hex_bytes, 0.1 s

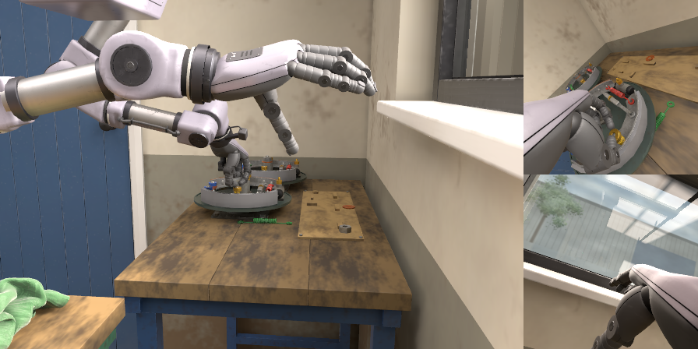R 76 36 574, 72 67 18, 69 -68 -25, 96, tips 15 -12 123, 26 105 124, 5 106 125, -16 106 122, -40 102 103. L -64 261 1197, 0 100 0, -40 0 -91, 2, tips 15 -34 109, 22 -58 110, 5 -44 74, -11 -40 66, -27 -38 59. Base. Camera 346, 0 19 98, 100 0 0

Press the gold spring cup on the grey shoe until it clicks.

80080080080080080000080080080080080080080080080080080080080080080080080080D800800800FFF7FB7F4805800800800800800800800800800800800800800800800
